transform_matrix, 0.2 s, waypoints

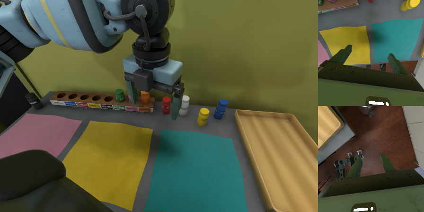R 366 -435 159, 0 0 -100, -1 -100 0, 54. L 439 176 179, 0 0 -100, 0 -100 0, 106. Base. Head 29 43. Camera 214 40 424, 64 35 -68, 48 -88 0
right matrix: 1.000 -0.007 -0.003 0.366 -0.007 -1.000 0.001 -0.435 -0.003 -0.001 -1.000 0.159; gripper: 0.054
left matrix: 1.000 0.002 0.004 0.439 0.002 -1.000 -0.001 0.176 0.004 0.001 -1.000 0.179; gripper: 0.106
base: 0.000 0.000 0.000
head: 0.498 0.751

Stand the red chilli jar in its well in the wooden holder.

right matrix: 1.000 -0.007 -0.003 0.366 -0.007 -1.000 0.001 -0.436 -0.003 -0.001 -1.000 0.159
left matrix: 0.999 0.025 0.044 0.451 0.025 -1.000 0.005 0.178 0.044 -0.004 -0.999 0.173; gripper: 0.099
